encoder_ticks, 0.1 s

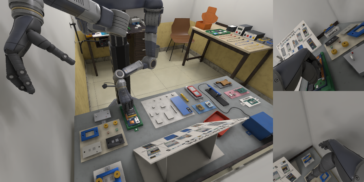R joints -20 102 62 78 -66 -90 13, 613 -332 471, 38 43 -82, 58 -80 -15, 96, tips 15 -12 123, 21 106 124, 4 106 125, -13 107 122, -28 104 102. L joints -33 19 -34 73 -46 -69 78, 462 -116 32, 38 0 -93, -93 -1 -38, 0, tips 21 -44 80, 17 -48 124, 6 -44 74, -10 -40 66, -23 -39 60. Torso joints 631. Base. Camera 933 -218 654, -69 25 -68, 34 94 1
1822,3213,2759,2932,1298,1028,2199,96,15,-12,123,21,106,124,4,106,125,-13,107,122,-28,104,102,1668,2269,1664,2884,1521,1258,2930,0,21,-44,80,17,-48,124,6,-44,74,-10,-40,66,-23,-39,60,631,0,0,2048

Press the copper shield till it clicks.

1822,3213,2759,2932,1298,1027,2199,96,15,-12,123,21,106,124,4,106,125,-13,107,122,-28,104,102,1668,2269,1665,2893,1524,1252,2922,0,22,-44,81,17,-48,124,6,-43,75,-10,-40,67,-23,-39,60,631,0,0,2048
